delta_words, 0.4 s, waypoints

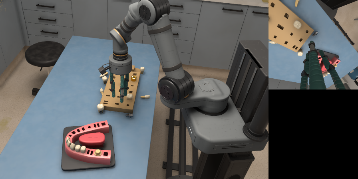R -19 888 1013, 2 99 -11, 96 -5 -27, 48. Base. Camera 1869, 3 64 77, 100 -5 0

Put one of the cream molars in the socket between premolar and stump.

R right 41 down 34 away 78 tipnear 1 cw 21 B500500500
